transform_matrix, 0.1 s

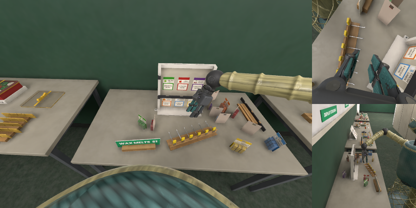R 632 114 162, -25 19 -95, 69 73 -4, 36. Base. Head 33 45. Camera 118 44 698, 59 39 -71, 55 -84 0
matrix: -0.682 0.687 -0.252 0.632 0.662 0.726 0.185 0.114 0.310 -0.041 -0.950 0.162; gripper: 0.036
base: 0.000 0.000 0.000
head: 0.581 0.783

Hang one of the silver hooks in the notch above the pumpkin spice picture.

matrix: -0.834 0.451 -0.317 0.628 0.437 0.892 0.120 0.107 0.337 -0.039 -0.941 0.155
